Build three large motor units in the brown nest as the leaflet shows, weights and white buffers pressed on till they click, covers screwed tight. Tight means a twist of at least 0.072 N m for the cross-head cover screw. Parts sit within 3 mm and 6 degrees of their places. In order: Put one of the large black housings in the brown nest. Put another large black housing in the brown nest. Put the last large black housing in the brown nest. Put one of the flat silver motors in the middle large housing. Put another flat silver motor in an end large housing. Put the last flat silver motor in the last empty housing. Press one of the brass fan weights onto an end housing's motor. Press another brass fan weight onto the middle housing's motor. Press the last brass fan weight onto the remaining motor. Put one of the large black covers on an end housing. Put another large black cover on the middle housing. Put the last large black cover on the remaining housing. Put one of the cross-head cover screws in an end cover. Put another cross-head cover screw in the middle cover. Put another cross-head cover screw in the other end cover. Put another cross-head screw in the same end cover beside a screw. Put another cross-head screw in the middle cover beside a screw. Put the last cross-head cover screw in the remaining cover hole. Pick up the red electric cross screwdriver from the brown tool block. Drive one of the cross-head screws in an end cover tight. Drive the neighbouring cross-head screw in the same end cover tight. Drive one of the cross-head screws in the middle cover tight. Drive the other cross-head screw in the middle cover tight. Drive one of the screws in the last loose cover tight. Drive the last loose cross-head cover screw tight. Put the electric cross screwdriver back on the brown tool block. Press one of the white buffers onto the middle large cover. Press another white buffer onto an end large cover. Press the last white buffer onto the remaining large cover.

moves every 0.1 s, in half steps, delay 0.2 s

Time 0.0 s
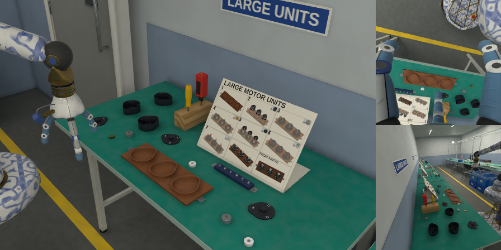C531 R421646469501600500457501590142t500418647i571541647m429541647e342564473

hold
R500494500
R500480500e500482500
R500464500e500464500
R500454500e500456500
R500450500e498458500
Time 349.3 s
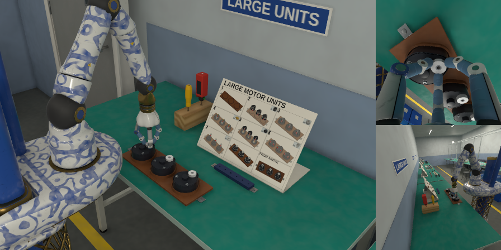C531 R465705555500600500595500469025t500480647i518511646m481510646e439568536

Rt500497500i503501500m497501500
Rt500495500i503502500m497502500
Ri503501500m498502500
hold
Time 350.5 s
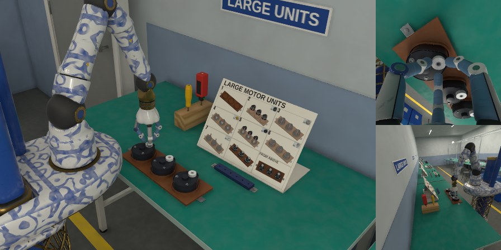C531 R465702555500600500595500469024t500481647i518510647m482510647e437566535

Rt500502500i496498500m504498500
Rt500503499i497498499m503498499
hold
Rt500500501i500500501m500500501
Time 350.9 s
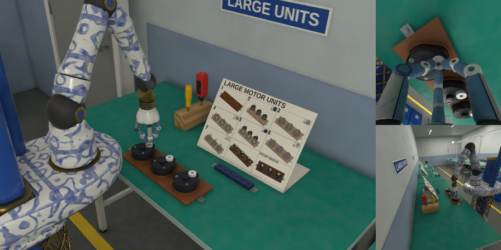C531 R465702555500600500595500469012t500486646i513507646m487507646e437566535

Rt500500501i499500500m501500500
Rt500501499i498499499m502499499
Rt500501500i499500500m501500500
R500502500t500502500i498499500m502499500
R500506500t500502500i498499500m502499500
R500510500
R500510500t500498501i502501501m499501501
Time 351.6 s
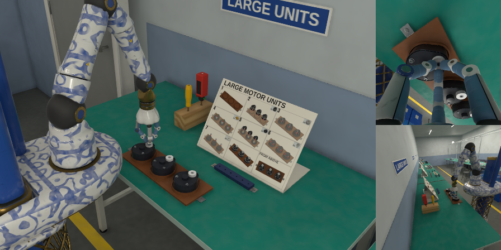C531 R465702555500600500595500469007t500489646i510506646m490506646e437566535

R500510498m498501501
R500512500m497501502
R500514500t500497502i503502502
Rt500496502i504502502m496501502
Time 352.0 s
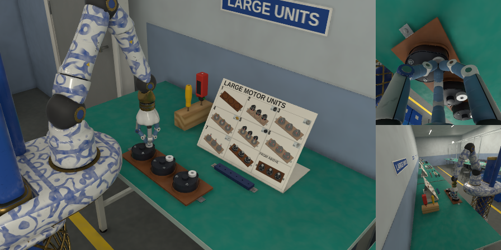C531 R465703555500600500595500469004t500490646i509505645m491505645e438567535

hold
Ri505502503m496502503
Rt500495503m495502503
R500506500
R500490500t500494503i506503503m494502503
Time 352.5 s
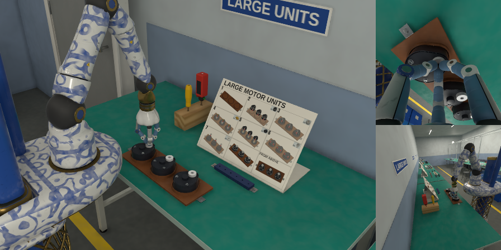C531 R465703555500600500595500469004t500490645i509505645m491505645e438567535

R500466500t500488503i511506503m489505503
R500434498t500488500i511506500m489506500
R500414498t500487499i511507499m489507499
R500410500t500491498i509505498m491506498
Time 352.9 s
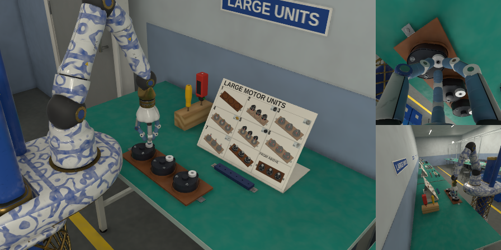C531 R466700555500600500595500469017t500483648i515508648m485508648e435565533

R500422500
R500442500m497502500
R502464500i501501500
R502484502
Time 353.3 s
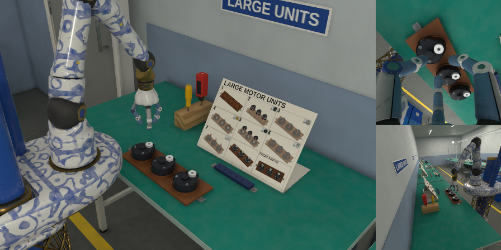C531 R465682555500600501595500469043t500470647i526515646m474515646e426556521

hold
hold
hold
hold
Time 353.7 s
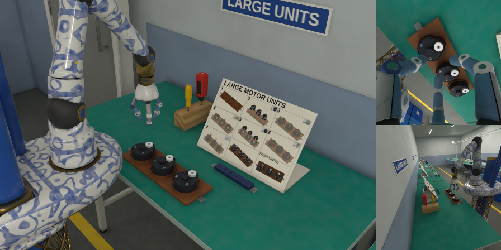C531 R466677555500600500595500469045t500470646i527515646m473515647e425555518

hold
hold
hold
hold
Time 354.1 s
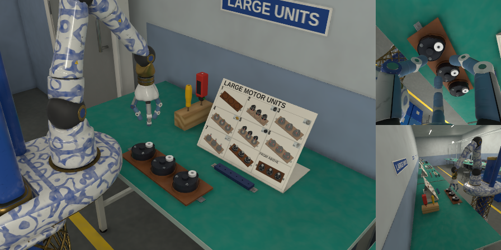C531 R466678555500600500595500469045t500470646i527515646m473515647e425555518

hold
hold
hold
hold
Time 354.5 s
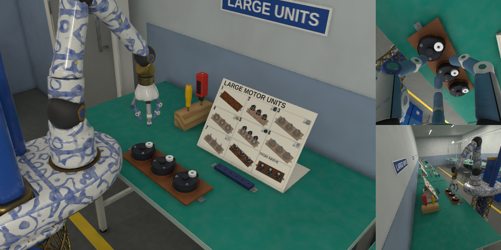C531 R466678555500600500595500469045t500470646i527515646m473515647e425555518

done
